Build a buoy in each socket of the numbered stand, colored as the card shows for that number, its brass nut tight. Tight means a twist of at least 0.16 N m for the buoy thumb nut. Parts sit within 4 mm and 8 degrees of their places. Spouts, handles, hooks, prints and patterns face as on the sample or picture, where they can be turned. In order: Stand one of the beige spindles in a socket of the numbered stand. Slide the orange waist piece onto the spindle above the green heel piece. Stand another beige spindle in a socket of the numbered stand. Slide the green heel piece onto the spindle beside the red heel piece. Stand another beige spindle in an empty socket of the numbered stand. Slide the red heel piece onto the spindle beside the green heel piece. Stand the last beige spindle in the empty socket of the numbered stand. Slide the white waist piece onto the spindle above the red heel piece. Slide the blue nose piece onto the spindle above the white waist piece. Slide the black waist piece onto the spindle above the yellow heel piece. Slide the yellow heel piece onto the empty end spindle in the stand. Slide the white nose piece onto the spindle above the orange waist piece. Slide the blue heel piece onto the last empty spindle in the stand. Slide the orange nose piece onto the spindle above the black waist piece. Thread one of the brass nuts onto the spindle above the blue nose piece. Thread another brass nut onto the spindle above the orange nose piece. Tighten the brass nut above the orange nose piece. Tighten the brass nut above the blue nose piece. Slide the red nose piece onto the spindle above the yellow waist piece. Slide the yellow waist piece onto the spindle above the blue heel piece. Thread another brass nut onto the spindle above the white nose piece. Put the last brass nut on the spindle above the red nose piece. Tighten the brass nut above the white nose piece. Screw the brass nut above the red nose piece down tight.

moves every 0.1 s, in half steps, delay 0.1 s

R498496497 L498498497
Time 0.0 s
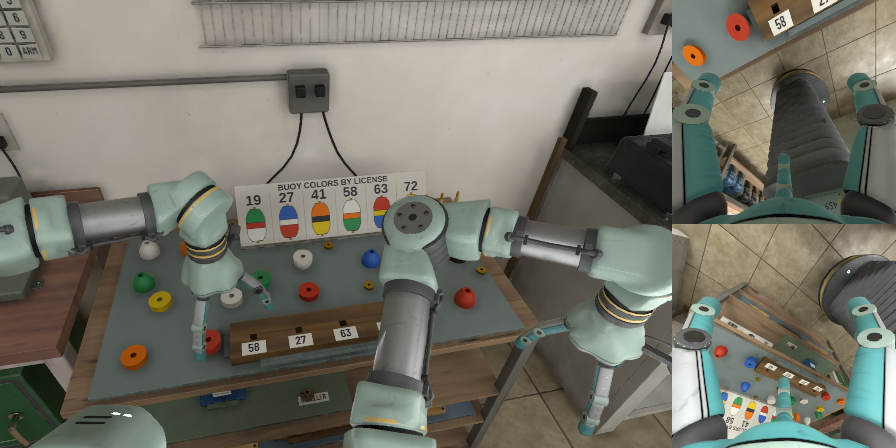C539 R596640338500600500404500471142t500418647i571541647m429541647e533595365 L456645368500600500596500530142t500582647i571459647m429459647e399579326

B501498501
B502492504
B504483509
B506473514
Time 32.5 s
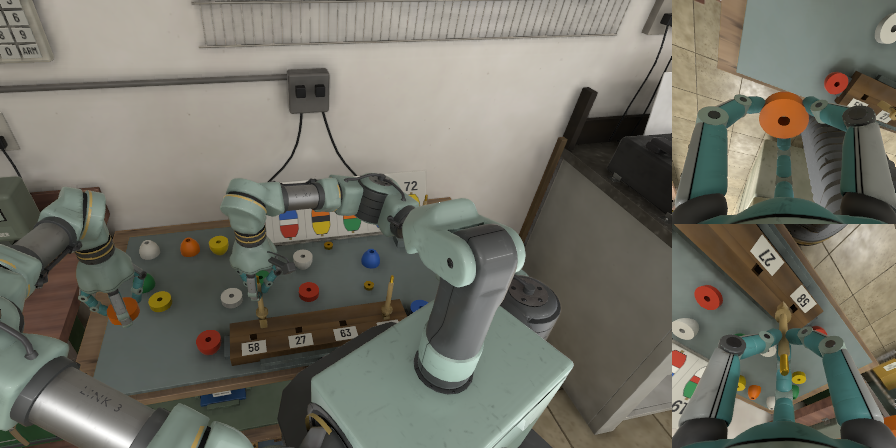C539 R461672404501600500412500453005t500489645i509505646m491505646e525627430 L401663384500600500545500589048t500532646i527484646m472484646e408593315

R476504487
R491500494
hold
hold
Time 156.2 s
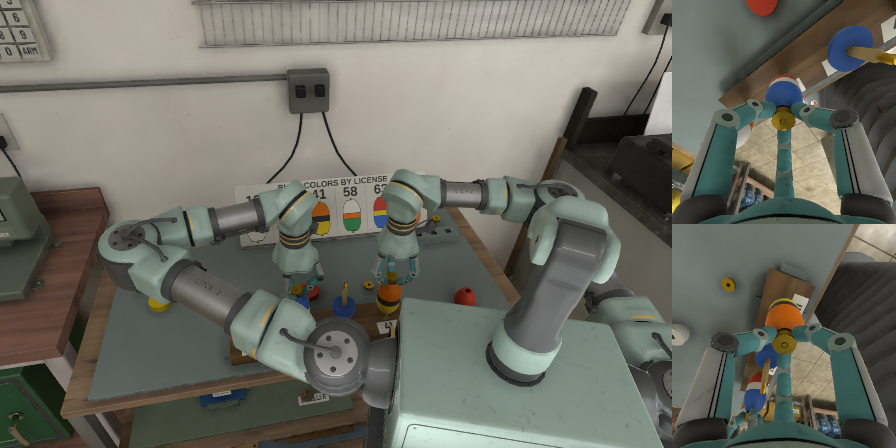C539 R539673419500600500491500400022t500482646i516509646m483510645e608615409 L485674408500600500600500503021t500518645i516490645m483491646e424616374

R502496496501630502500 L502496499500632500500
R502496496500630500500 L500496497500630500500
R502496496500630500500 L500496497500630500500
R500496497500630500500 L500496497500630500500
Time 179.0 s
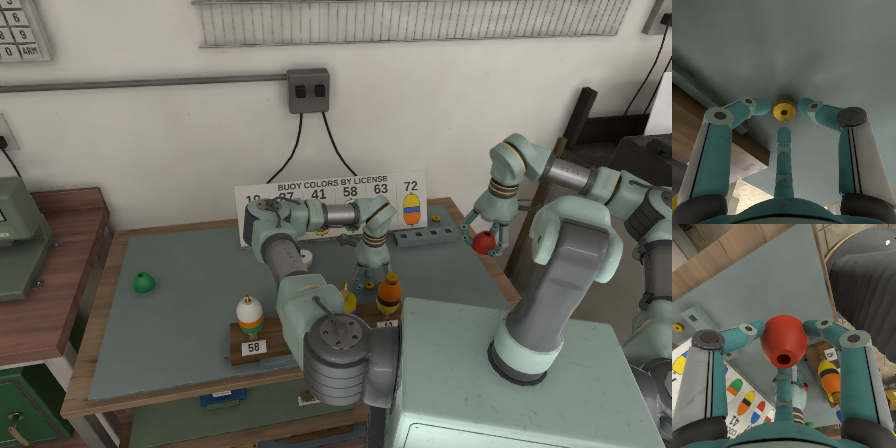C539 R596663440501600500431501428048t500468646i528516646m472516646e653611399 L531712450500600500491500600038t500527647i523486647m477487647e470637418

Lt500494500i496503500
Lt500496500i496503500m505502500
Lt500487495i485509493m515508493
Lt500477488i473516483m527516482
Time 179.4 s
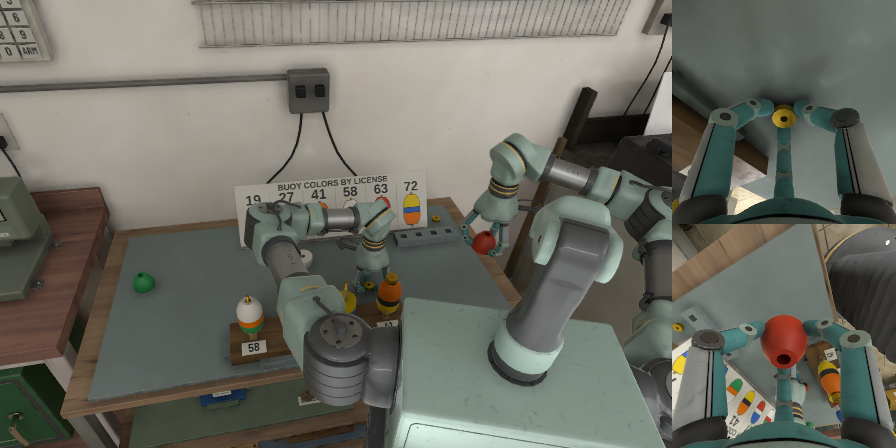C539 R596663440500600500431501428048t500468646i528516646m472516646e653611399 L531713450500600500490500599027t500521647i519489647m481489647e470638418

Lt500483492i480511488m520512488
Lt500490496i488506494m511507494
L500494497500498500500t500491496m510507495
L502480499500494500500
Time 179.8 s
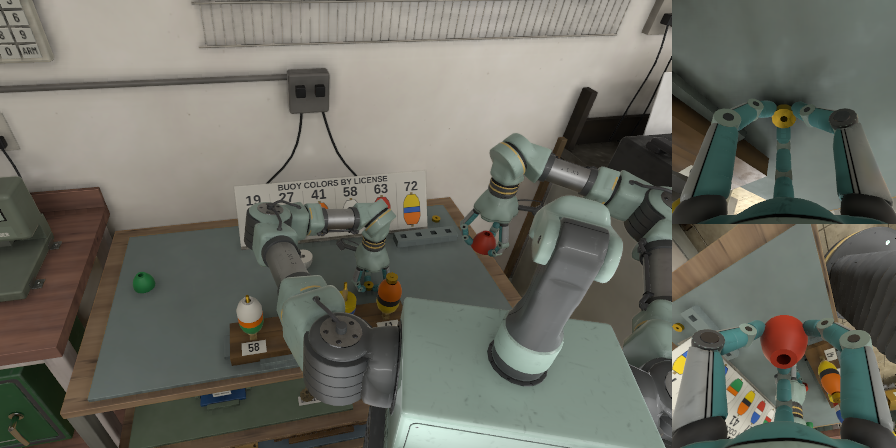C539 R596663440500600500431501428048t500468646i528516646m472516646e653611399 L531713450500600499490501599021t500519646i517491646m484490646e470638418

L500458500500490500500i488506494e500472503
L500428500500484500500
L500404497501478502500
L500388497501476502500
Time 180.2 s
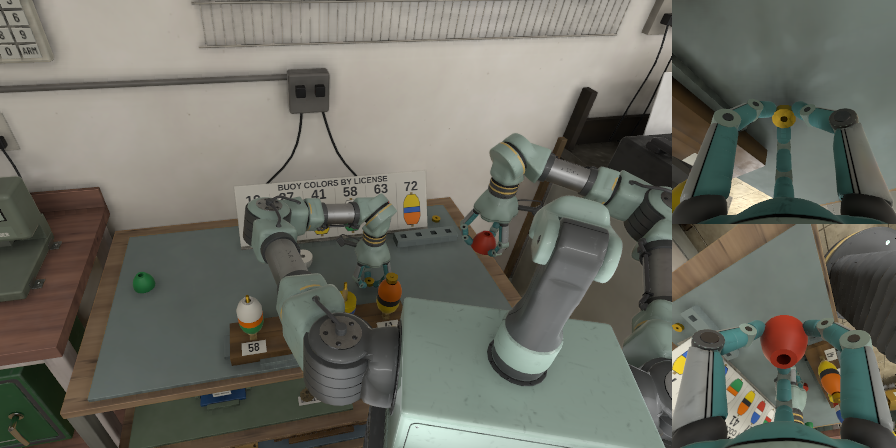C539 R596663440501600500431501428048t500468646i528516646m472516646e653611399 L531708450500600499485501599022t500519646i516491646m483490646e469634418

L500380497500476500500
L500380497500476500500
L500380497500476500500
L500386497500476500500
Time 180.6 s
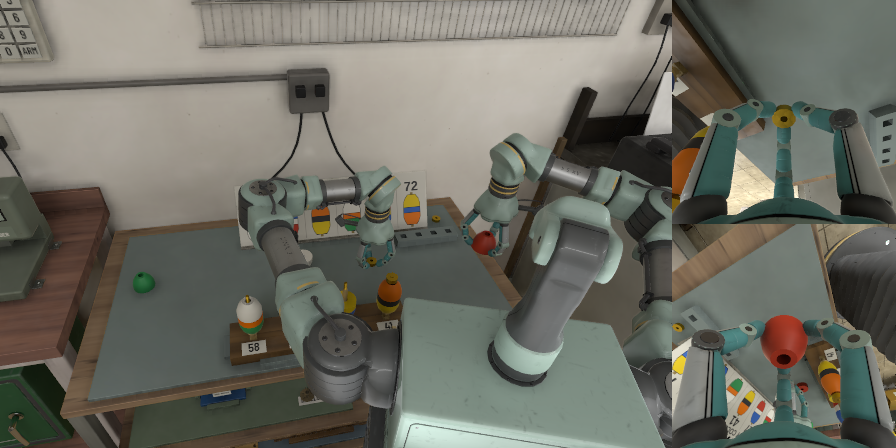C539 R596663440500600500431501428048t500468646i528516646m472516646e653611399 L530688450500600500470500595022t500519646i516491646m483490646e468622418

L502392499500476500500
L502414499500478500500
L502436499500484500500
L500460497498490501500
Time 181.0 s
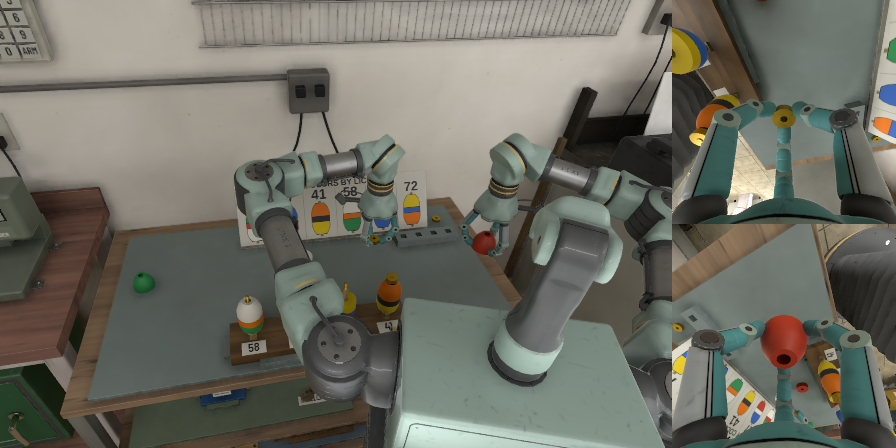C539 R596663440501600500431501428048t500468646i528516646m472516646e653611399 L531669450500600500456500590022t500519646i516491646m483490646e468612417

L500474497498494501500
L500486497
hold
hold
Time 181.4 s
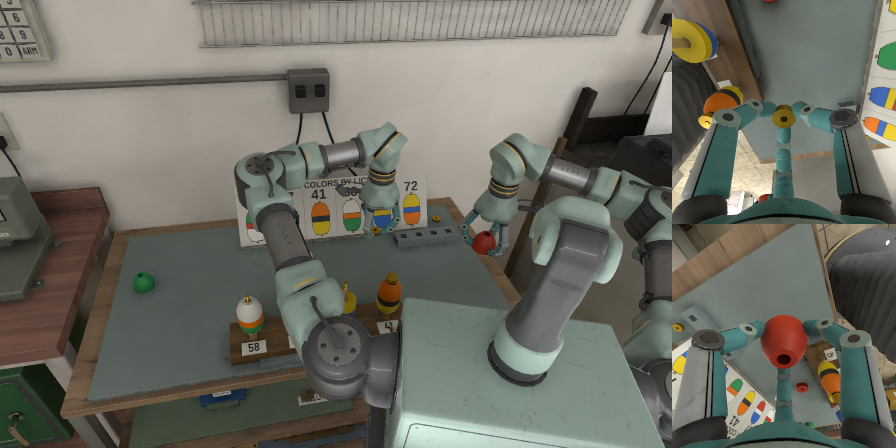C539 R596663440500600500431501428048t500468646i528516646m472516646e653611399 L531664450500600499452500588022t500519646i516491646m483490646e469608416

hold
B500500502
B500498508
B500495518
B499493529
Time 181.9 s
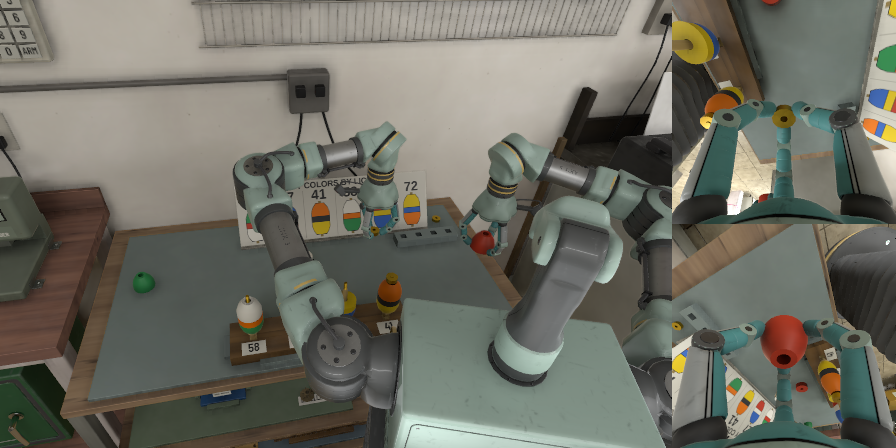C539 R595663440501600500432501427048t500468646i528516646m472516646e652611399 L529663449500600499451501587022t500519646i516491646m483490646e468608416

B499491538
L500496497502500499500 B499489547
B499486556
B499485564
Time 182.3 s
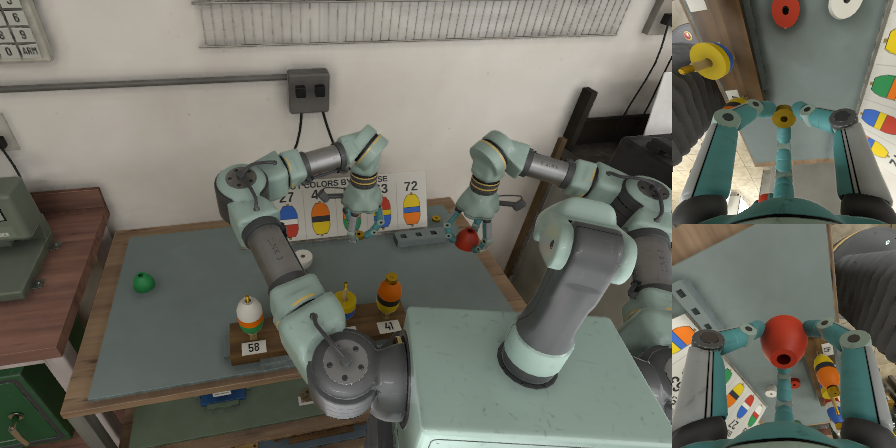C539 R584663442500600500440501420048t500468646i528516646m472516646e647611408 L518663445500600500441500581022t500519646i516491646m483490646e462608406

B499483570
B499482576
B499480581
B499480585
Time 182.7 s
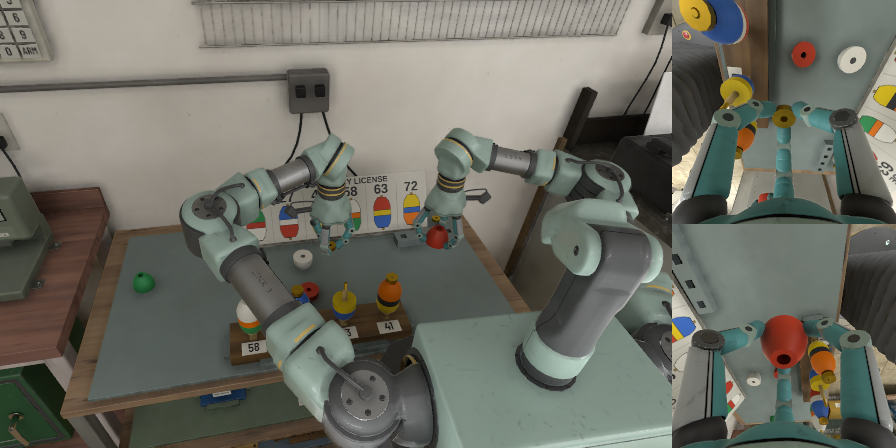C539 R565663444500600500457501409048t500468646i528516646m472516646e635611422 L500663433500600500426500567022t500519646i516491646m483490646e453609384

B499479587
B499479588
B500478588
B500479587
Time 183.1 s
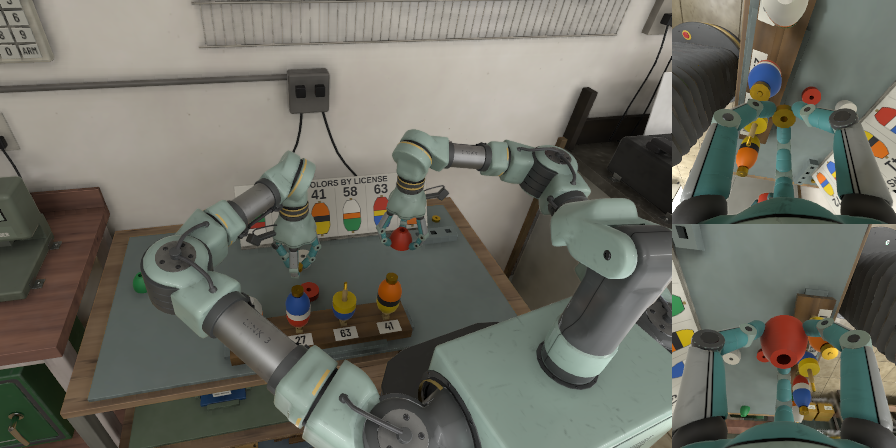C539 R543663441500600500481501402048t500468646i528516646m472516646e615611436 L482663414500600500412500548022t500519646i516491646m483490646e448609356

B499480585
B499481581
B499481577
B499483571
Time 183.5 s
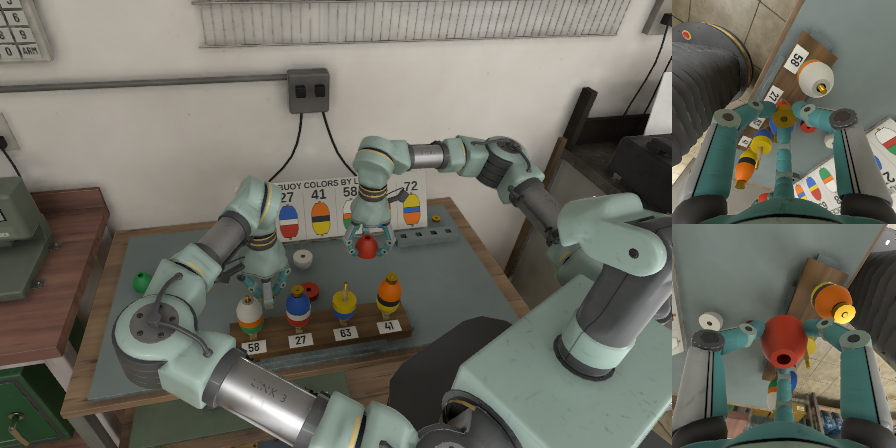C539 R522663433500600501504501400048t500468646i528516646m472516646e593611445 L469663393500600500403500526022t500519646i516491646m483490646e450609328

B499485564
B499487556
B499488548
B499490539
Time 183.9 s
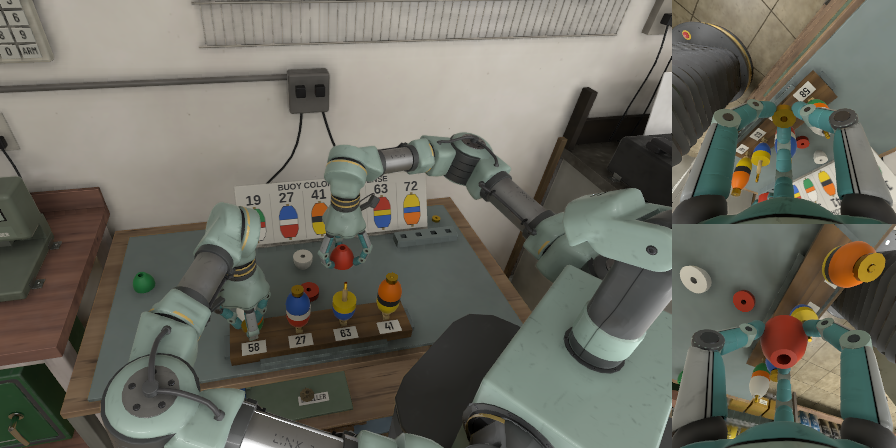C539 R508663424500600501521501402048t500468646i528516646m472516646e576611448 L463663375500600500400500509022t500519646i516491646m483490646e456609307

B500493530
B500495520
B500498510
L502498499
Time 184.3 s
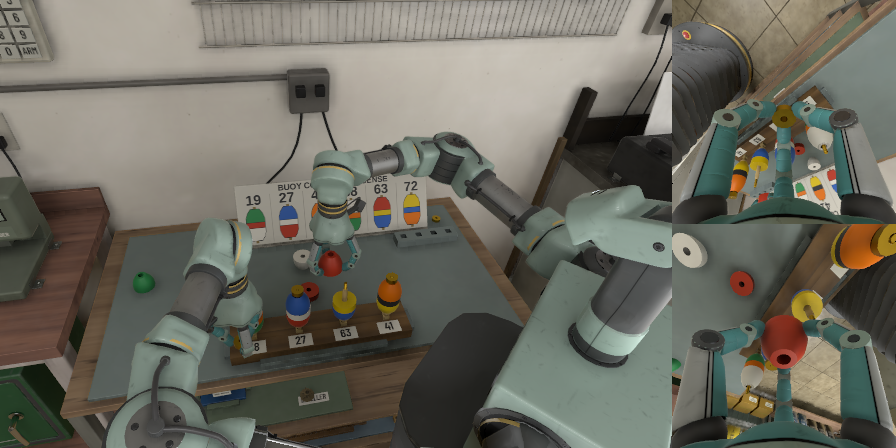C539 R503663419500600501529501404048t500468646i528516646m472516646e566611449 L462663367500600500400500501022t500519646i516491646m483490646e460609297

hold
hold
R519498489 L502496510500492500500
R535500480 L500496524500482500500
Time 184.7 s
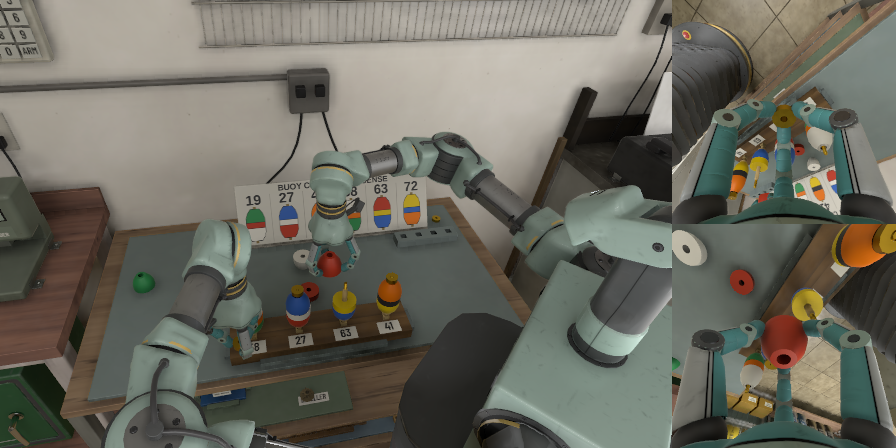C539 R502663419500600501529501404048t500468646i528516646m472516646e566611449 L461663367500600500400500501022t500519646i516491646m483490646e461609296

R548502474 L500496542500472500500
R546502475 L499496554500466500500
R537502479 L496496568500462500500
R524500486 L495496577501460502500
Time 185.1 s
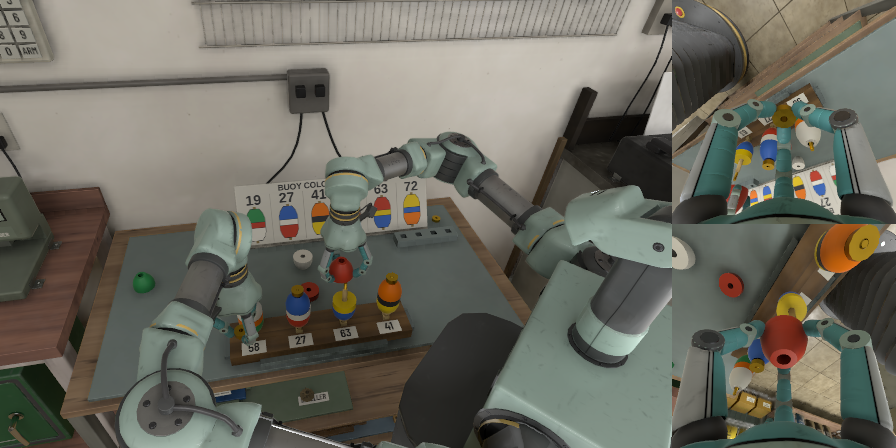C539 R510664415500600501529501404048t500468646i528516646m472516646e569612451 L461663375501600500401501484022t500519646i516491646m483490646e461609303

R513500491 L494496582501460502500
L494498582501460502500
R503498498 L494500579500460500500
L497502573500460500500
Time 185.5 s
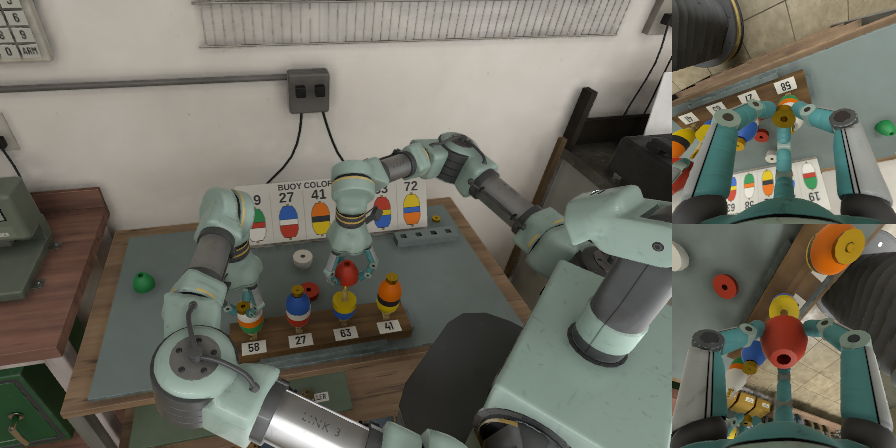C539 R512664413500600501529501404048t500468646i528516646m472516646e570612452 L459663389500600500408500460022t500519646i516491646m483490646e465609317

L498504560501460502500
L498506546501460502500
L497506531501466502500
L499506520500472500500
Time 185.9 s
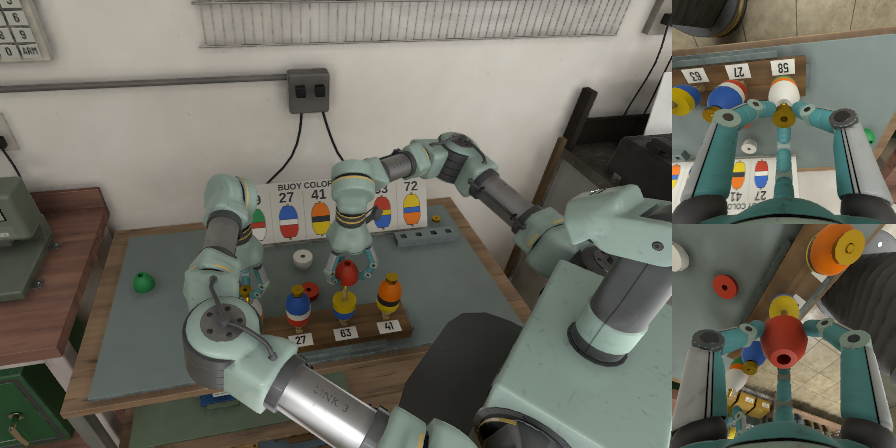C539 R512664414500600501529500404048t500468646i528516646m472516646e570612452 L458665400500600500421500438022t500519646i516491646m483490646e469611329

L500504510501482502500
L502504503501490502500
L502502499501496502500
hold
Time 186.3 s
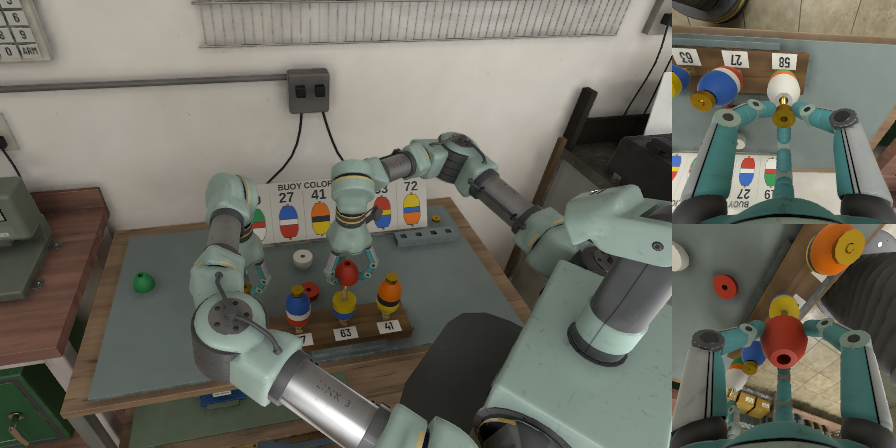C539 R512664414500600501529501404048t500468646i528516646m472516646e570612452 L458666403500600500428500430022t500519646i516491646m483490646e471612333

hold
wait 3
R499496496
L502498496
hold
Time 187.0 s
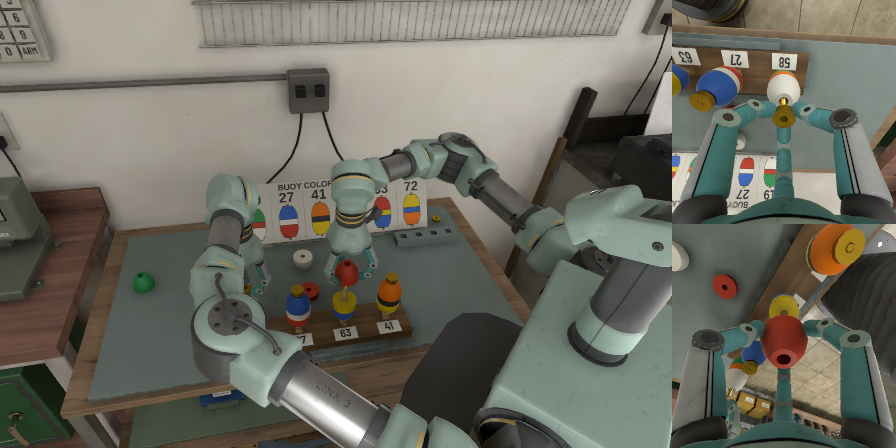C539 R512664413500600500529500404048t500468646i528516646m472516646e570612452 L458666403500600500429500430022t500519646i516491646m483490646e471612333

hold
hold
R503514498 L503510498
R502530496 L503522498
R502540496 L503526498
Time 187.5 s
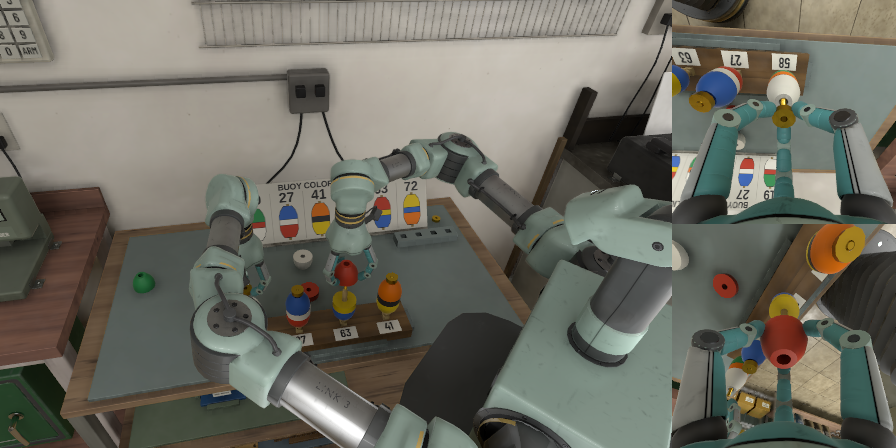C539 R512665413500600501529501404048t500468646i528516646m472516646e570613451 L458666402500600500429500430022t500519646i516491646m483490646e471613332

R500540497 L502518499
R502548499
R502560499 L503502498
R502560499 L503498498
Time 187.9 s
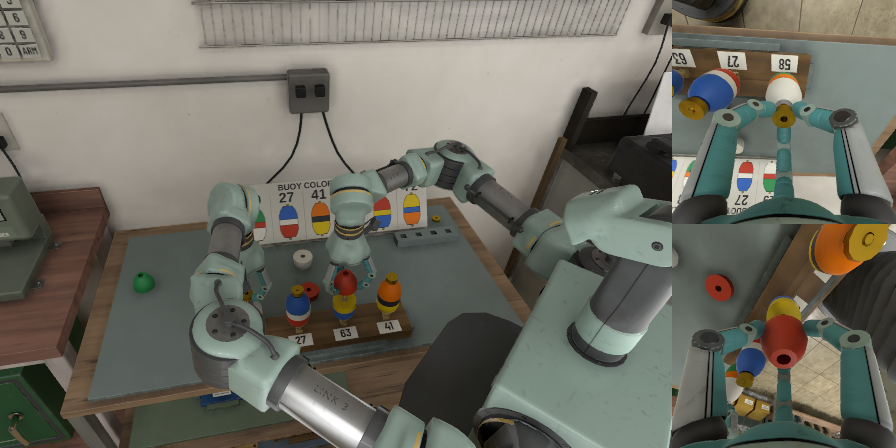C539 R512673413500600501529501404048t500468646i528516646m472516646e570618452 L458671402500600500429500430022t500519646i516491646m483490646e470615332

R502552499
R502536499
R502522499
hold
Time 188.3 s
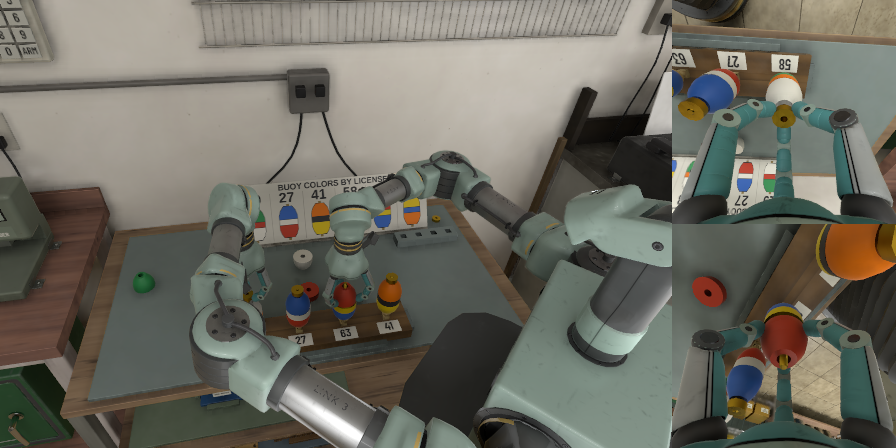C539 R512683413500600500529500404048t500468646i528516646m472516646e569625452 L458671402500600500429500430022t500519646i516491646m483490646e470615332

hold
hold
R502502499t500521492i473486488m527485487
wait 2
R503498498
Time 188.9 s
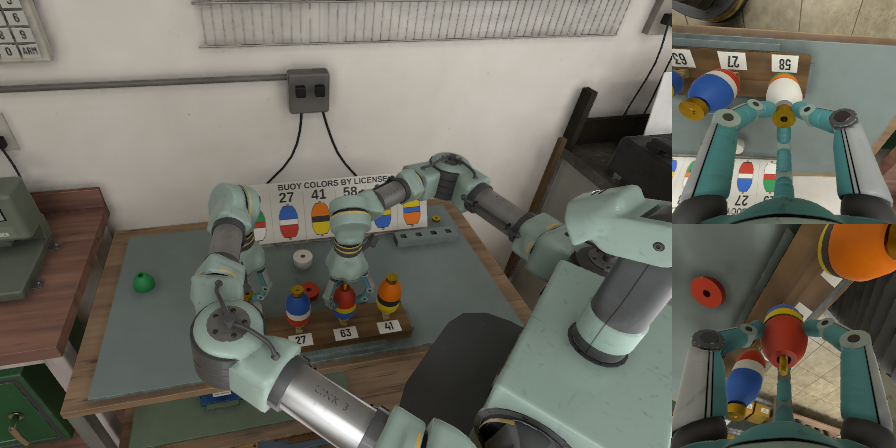C539 R512683413500600501529501404048t500468646i528516646m472516646e570625452 L458671402500600500429500430022t500519646i516491646m483490646e470615332

R502496499
hold
R503498500
R504500499
R503502498
hold
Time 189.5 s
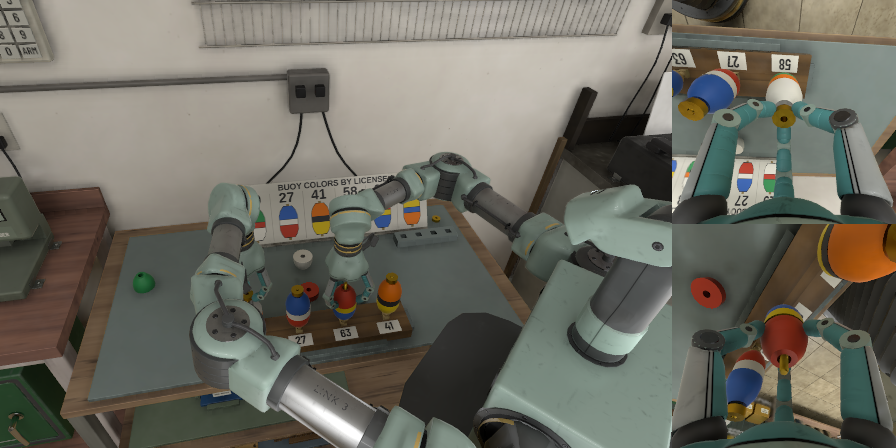C539 R512683413500600501529501404048t500468646i528516646m472517646e570625453 L458671402500600500429500430022t500519646i516491646m483490646e470615332

R502502499t500520492i474487488m526485487
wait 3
R502498499i473486487m526484487
R502496499
hold
R503498500
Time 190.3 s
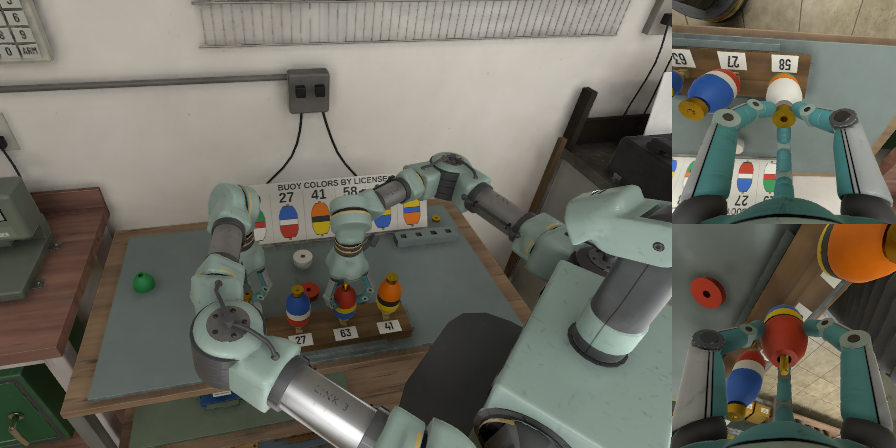C539 R512683413500600500529500404048t500468646i528516646m472516646e570625453 L458671402500600500429500430022t500519646i516491646m483490646e470615332

R504500499
R504502499
hold
R502502499
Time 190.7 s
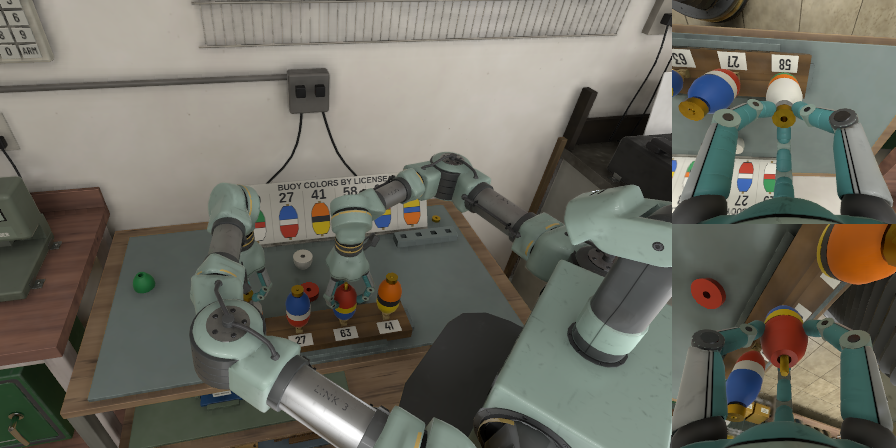C539 R512683413500600501529501404048t500468646i528516646m472516646e570625453 L458671402500600500429500430022t500519646i516491646m483490646e470615332

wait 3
Rt500511497i485493495m514492495 L502504499
R502502499500498500500t500501500i499500500m501500500 L502510499500504500500
Rt500498500i501501500m499501500 L502512499500530500500
R502500499t500497500i502501500m498501500 L500506497500562500500
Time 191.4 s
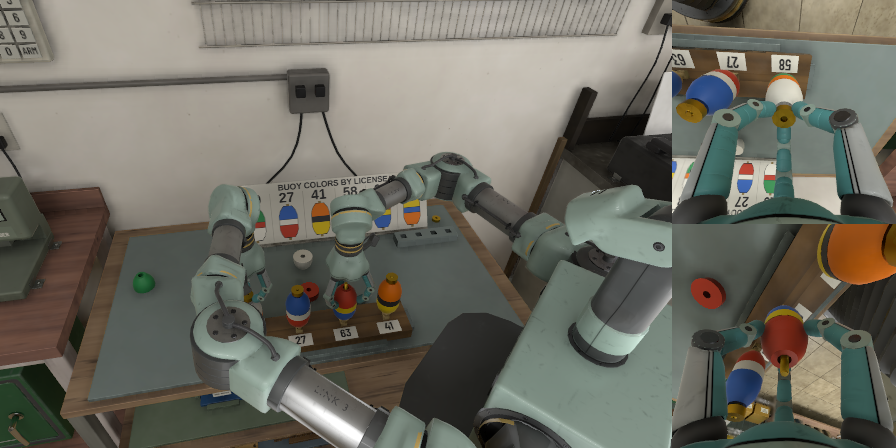C539 R512683413500600500529501404051t500467646i529517646m471517646e570625453 L458672402500600500428500431022t500519646i516491646m483490646e470616333

R502480499t500496500i503501500m497501500 L502502496500596500500
R502454499500498500500t500492500i507504500m493504500 L502502496499616498500t500490495i487506493m512507494
R502420499500496500500t500489500i510506500m490505500 L502502496499628498500
R504404502500494500500t500504500i496498500m504498500 L502502499500630500500t500489495i487507493m514507493
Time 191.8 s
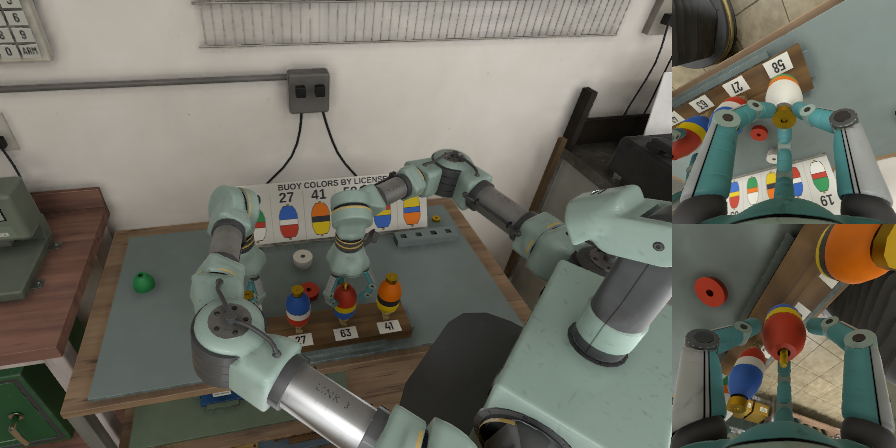C539 R512679414500600500530501405062t500460646i534520646m466520646e570623453 L458672402500600500402500481022t500519646i515490645m482491646e470615332

R518402522500494500500t500511500i490494500m510494500 L502502499500632500500t500487494i486510492m517508491
R536414545500492500500i490494500m510494500 L503502498500632500500t500485494i484511491m520509490
R556438573t500504501i497498500m503498500 L502502496500632500500t500485493i484512490
R568456591500492500500t500508498i489493496m511493496 L503502498500630500500i483511490
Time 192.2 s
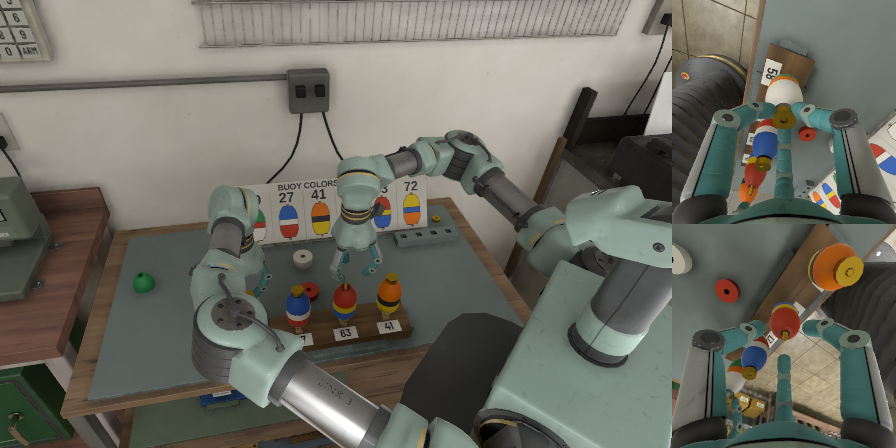C539 R517662420500600500535501406047t500469646i527516647m473516646e578610455 L458672402500600500424500565021t500518646i515490645m483490646e471611333

R575474601500494500500t500502500i497498500m502498500 L502502499500630500500i484511491m518509491
R578480604500492500500t500507498i491495497m509495497 L502502499500630500500t500487494i484510491m517509491
R579484603502494499500t500518493i479488489m521488490 L500502497500630500500
R578484604502494499500t500502500i497498500m503499500 L502502496500630500500i485510492m516509492
